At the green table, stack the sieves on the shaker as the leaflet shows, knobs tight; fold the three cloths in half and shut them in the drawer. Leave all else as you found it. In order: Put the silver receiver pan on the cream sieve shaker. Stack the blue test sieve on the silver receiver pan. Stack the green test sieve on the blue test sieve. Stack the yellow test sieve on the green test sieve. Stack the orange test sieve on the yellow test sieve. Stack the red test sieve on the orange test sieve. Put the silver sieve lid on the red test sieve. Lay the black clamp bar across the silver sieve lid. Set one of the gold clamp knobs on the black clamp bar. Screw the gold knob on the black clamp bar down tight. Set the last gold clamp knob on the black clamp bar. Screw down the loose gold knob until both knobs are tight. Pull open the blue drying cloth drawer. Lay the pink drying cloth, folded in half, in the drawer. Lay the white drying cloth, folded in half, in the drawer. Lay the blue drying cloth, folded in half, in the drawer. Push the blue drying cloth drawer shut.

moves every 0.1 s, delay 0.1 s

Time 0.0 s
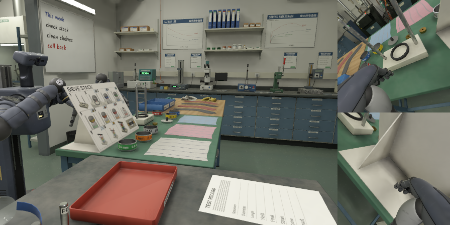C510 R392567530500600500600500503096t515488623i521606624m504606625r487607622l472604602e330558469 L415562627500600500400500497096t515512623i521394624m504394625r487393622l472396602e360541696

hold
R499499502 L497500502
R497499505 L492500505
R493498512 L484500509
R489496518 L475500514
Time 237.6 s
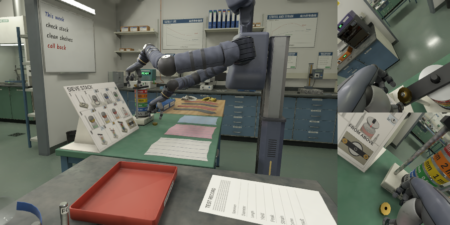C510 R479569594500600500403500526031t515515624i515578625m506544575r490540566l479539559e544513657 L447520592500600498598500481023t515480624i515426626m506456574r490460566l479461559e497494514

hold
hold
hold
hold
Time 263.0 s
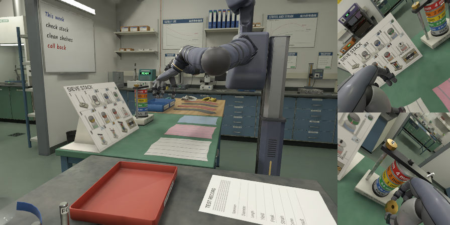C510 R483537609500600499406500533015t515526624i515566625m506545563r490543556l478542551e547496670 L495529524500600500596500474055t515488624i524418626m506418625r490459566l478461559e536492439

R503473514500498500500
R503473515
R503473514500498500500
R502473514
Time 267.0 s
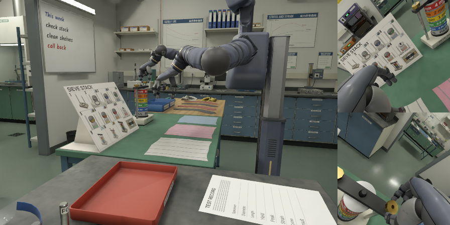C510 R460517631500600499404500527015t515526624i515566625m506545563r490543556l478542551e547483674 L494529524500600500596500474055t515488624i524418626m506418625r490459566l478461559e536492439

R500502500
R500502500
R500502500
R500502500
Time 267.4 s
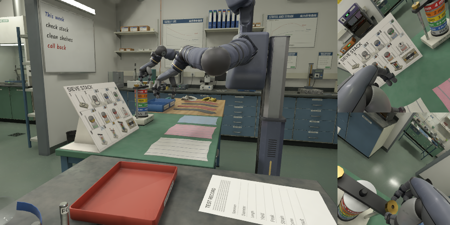C510 R460518631500600499404500527015t515526624i515567625m506545563r490543556l478542551e547483674 L494529524500600500596500474055t515488624i524418626m506418625r490459566l478461559e536492439

R500502500
R501502500
R501502500t500514496
R500502500
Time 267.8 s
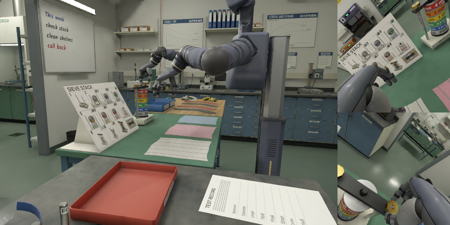C510 R460519631500600499404500527015t515526624i515567625m506545563r490543556l478542551e547484674 L494529524500600500596500474055t515488624i524418626m506418625r490459566l478461559e536492439

R500502500
hold
R500503500
hold
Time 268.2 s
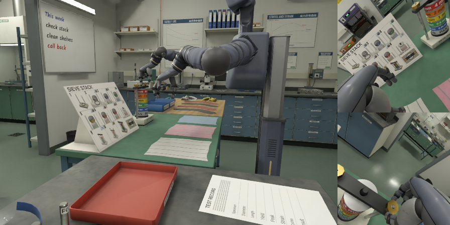C510 R460519631500600499404500527015t515526624i515567625m506545563r490543556l478542551e547484674 L495529524500600500596500474055t515488624i524418626m506418625r490459566l478461559e536492439

R500500500
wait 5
Rt501510498i502490498
Rt500501499i500500499m500500502r500500501l500500501
Rt500495500i500505500r500499502l500499502
Rt496496500i504504500m500500503r500499503
Rt489499500i510500500m500500503l501499502
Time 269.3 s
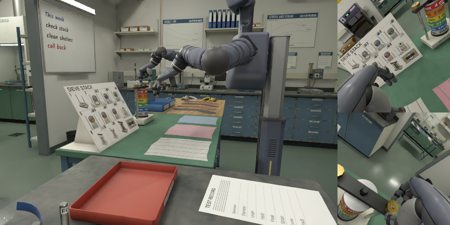C510 R460519631500600499404500527018t515524624i515569625m506545564r490543557l478542552e547484674 L495529524500600500596500474055t515488624i524418626m506418625r490459566l478461559e536492439

Rt484505500i515495500r500500502
Rt485508500i514492500l501500502
Rt492509500i507492500m500500501r500500501
Rt501510500i499490499r500500501l500500501
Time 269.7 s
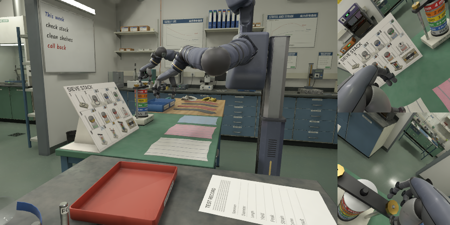C510 R460519631500600499404500527015t499526624i530566625m506545567r490542560l479541554e547484674 L495529524500600500596500474055t515488624i524418626m506418625r490459566l478461559e536492439

Rt508512499i494489497m500500501
Rt510511499i494489497m500500501r500500501
Rt510507500i495494498l500500501
Rt511506500i495494498m500500501
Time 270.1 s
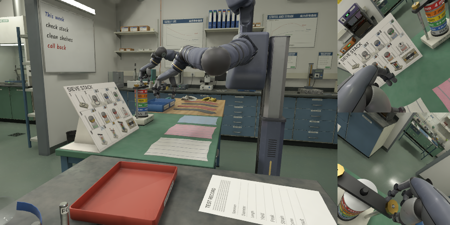C510 R460519631500600499404500527004t498532624i530558625m506545568r490542561l478541555e547484674 L495529524500600500596500474055t515488624i524418626m506418625r490459566l478461559e536492439

Rt512506499i494494497
Rt512507498i493494497
Rt513508498i493494497
Rt513509497i493493497
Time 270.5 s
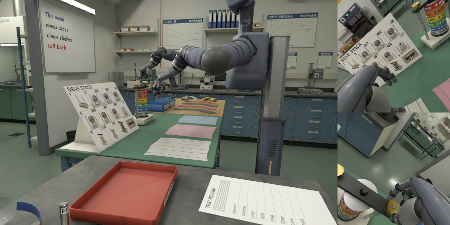C510 R460519631500600499404500527009t503529624i526562625m506545569r490542561l478541556e547484674 L495529524500600500596500474055t515488624i524418626m506418625r490459566l478461559e536492439

Rt512510497i494492497r500500501
Rt511511497i495491497
R501499499
Rt503498500i498503500
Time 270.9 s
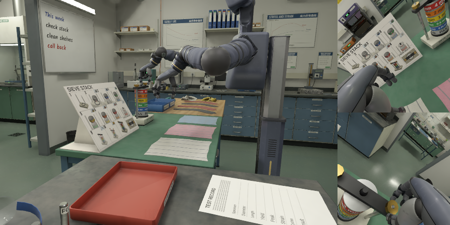C510 R460519631500600499404500527015t512525624i517566625m506545569r490542562l478541556e547484674 L494529524500600500596500474055t515488624i524418626m506418625r490459566l478461559e536492439

Rt501496500i499505500
Rt499496500i502504500
Rt492498500i507501500m500500501
Rt486503500i513497500
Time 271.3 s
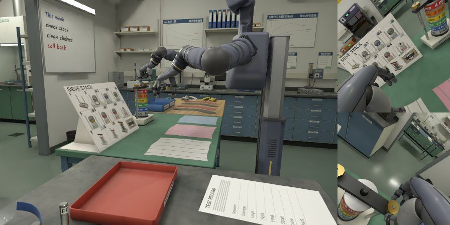C510 R460519631500600499404500527020t514523624i515570625m506545569r490542562l478541556e547484674 L495529524500600500596500474055t515488624i524418626m506418625r490459566l478461559e536492439

Rt484507500i515493500
Rt489509500i511492500
Rt498510499i503491499
Rt506511499i496489498
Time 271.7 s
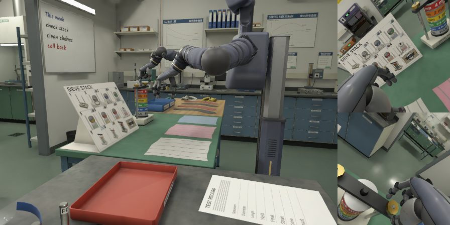C510 R460519631500600499404500527012t497527624i532564626m506545570r490542562l478541556e547484674 L494529524500600500596500474055t515488624i524418626m506418625r490459566l478461559e536492439

Rt509512499i493488497
Rt510508500i494493498
Rt510507500
Rt511507499i494495498
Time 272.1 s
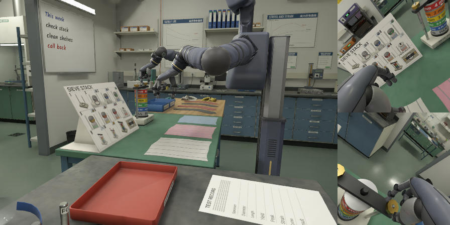C510 R460519631500600499404500527004t499532624i530558625m506545570r490542562l478541556e547484674 L495529524500600500596500474055t515488624i524418626m506418625r490459566l478461559e536492439

Rt512507498i494495497
Rt512508498i493494497
Rt512509497i493493497
Rt512510497i494492497
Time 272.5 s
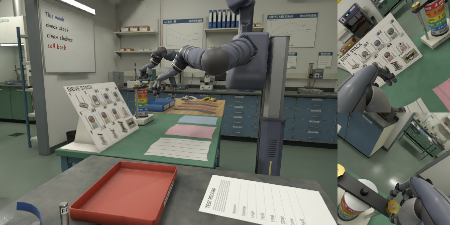C510 R460519631500600499404500527011t504528624i525563625m506545570r490542562l478541556e547484674 L495529524500600500596500474055t515488624i524418626m506418625r490459566l478461559e536492439

Rt511511497i494491497
Rt509512497
Rt503499500i497502500
Rt501496499i499504500
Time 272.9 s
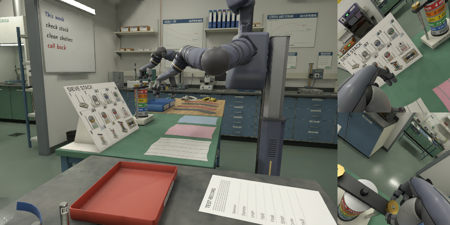C510 R460519631500600499404500527015t514526624i516566625m506545570r490542562l478541556e547484674 L494529524500600500596500474055t515488624i524418626m506418625r490459566l478461559e536492439

Rt499496499i500505500
Rt494497500i504503500
Rt488501500i511499500
Rt484506500i515494500
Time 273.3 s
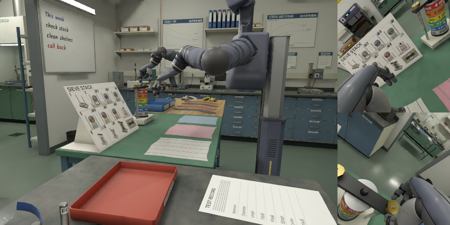C510 R460519631500600499404500527021t513522624i516571625m506545570r490542562l478541556e547484674 L495529524500600500596500474055t515488624i524418626m506418625r490459566l478461559e536492439

R500500500t486509500i514492500
Rt494509500i506491499
Rt503511499i498490498
Rt509512499i493488497
